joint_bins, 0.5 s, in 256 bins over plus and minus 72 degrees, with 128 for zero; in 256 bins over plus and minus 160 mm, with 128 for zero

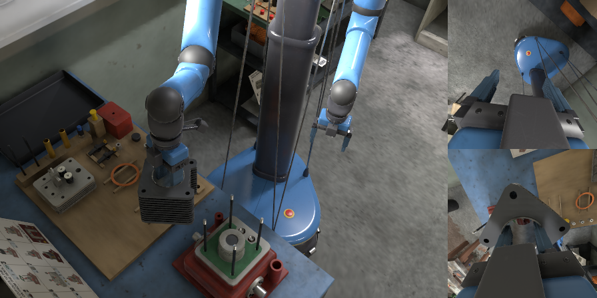R joints -11 36 85 0 -113 37, 642 -113 1142, 14 3 -99, -44 -89 -9, 47. L joints 1 -44 123 0 -79 -1, 163 216 892, 0 0 -100, 0 -100 0, 94. Torso joints 837. Base. Camera 1190 214 2040, -59 -21 -78, -35 94 2

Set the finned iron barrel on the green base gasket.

117 133 128 128 128 104 235 128 128 128 128 128 128 255 128 128 128 128
